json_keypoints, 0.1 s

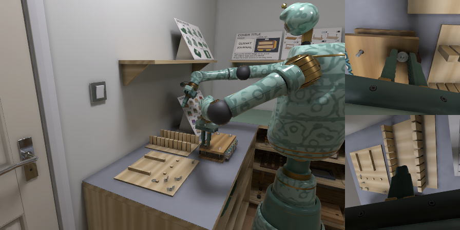R 660 -28 230, 23 50 -84, 14 -87 -48, 0. L 428 144 85, 1 -1 -100, 99 -13 1, 20. Base. Camera 42 1115 507, 50 -83 -25, -85 -52 0
{"right": {"points": [633.2, -87.7, 330.6, 659.0, -19.5, 234.8, 661.8, -36.8, 225.3]}, "left": {"points": [426.9, 144.8, 205.3, 447.9, 141.3, 85.5, 408.6, 146.3, 85.0]}, "base": [0.0, 0.0, 0.000]}

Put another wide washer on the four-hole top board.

{"right": {"points": [632.9, -87.6, 330.6, 659.0, -19.5, 234.8, 661.8, -36.9, 225.3]}, "left": {"points": [426.5, 144.3, 200.8, 444.6, 141.1, 81.0, 411.2, 145.4, 80.6]}, "base": [0.2, 0.1, 0.000]}
